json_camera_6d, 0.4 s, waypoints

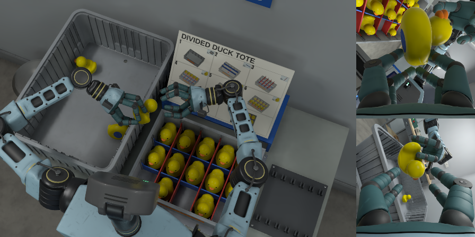R -39 -52 1539, -99 15 5, -14 -72 -68, 54, tips 19 -35 131, 19 35 131, -19 35 131, -19 -35 131. L -129 -3 1507, 80 56 20, 58 -67 -47, 36, tips 18 24 131, 19 -28 132, -19 -7 126, -19 7 126. Base. Camera 1699, -1 -41 -91
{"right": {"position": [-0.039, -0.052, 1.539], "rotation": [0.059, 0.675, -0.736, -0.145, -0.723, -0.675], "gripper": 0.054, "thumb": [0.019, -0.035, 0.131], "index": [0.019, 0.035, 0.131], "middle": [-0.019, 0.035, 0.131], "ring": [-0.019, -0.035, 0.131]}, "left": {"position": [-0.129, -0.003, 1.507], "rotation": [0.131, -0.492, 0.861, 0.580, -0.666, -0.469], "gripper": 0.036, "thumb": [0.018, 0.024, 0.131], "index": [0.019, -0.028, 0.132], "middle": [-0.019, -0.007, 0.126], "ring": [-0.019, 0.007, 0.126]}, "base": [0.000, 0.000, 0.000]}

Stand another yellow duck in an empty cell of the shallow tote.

{"right": {"position": [-0.076, -0.046, 1.539], "rotation": [0.049, 0.655, -0.754, -0.214, -0.730, -0.649], "gripper": 0.038, "thumb": [0.019, -0.026, 0.131], "index": [0.019, 0.027, 0.131], "middle": [-0.019, 0.027, 0.131], "ring": [-0.019, -0.027, 0.131]}, "left": {"position": [-0.129, -0.003, 1.507], "rotation": [0.131, -0.492, 0.861, 0.580, -0.666, -0.469], "gripper": 0.021, "thumb": [0.018, 0.011, 0.128], "index": [0.019, -0.004, 0.124], "middle": [-0.019, -0.006, 0.125], "ring": [-0.019, 0.006, 0.125]}, "base": [0.000, 0.000, 0.000]}
